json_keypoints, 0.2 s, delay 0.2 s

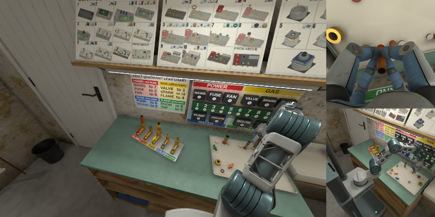R 580 -327 109, 1 -1 -100, 91 42 0, 9, tips 0 -13 157, 15 0 157, 0 15 158, -14 0 157. Base. Camera 25 179 735, 78 15 -61, 19 -98 0
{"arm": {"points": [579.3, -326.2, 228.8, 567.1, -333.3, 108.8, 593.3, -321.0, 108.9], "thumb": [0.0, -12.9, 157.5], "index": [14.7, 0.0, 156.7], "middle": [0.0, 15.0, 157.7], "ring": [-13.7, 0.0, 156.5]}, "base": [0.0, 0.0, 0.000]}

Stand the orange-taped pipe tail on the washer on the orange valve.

{"arm": {"points": [571.0, -225.7, 237.9, 562.0, -230.1, 117.9, 580.1, -221.6, 117.9], "thumb": [0.0, -2.2, 151.7], "index": [0.9, 0.0, 149.0], "middle": [0.0, -2.0, 148.7], "ring": [-0.8, 0.0, 149.7]}}
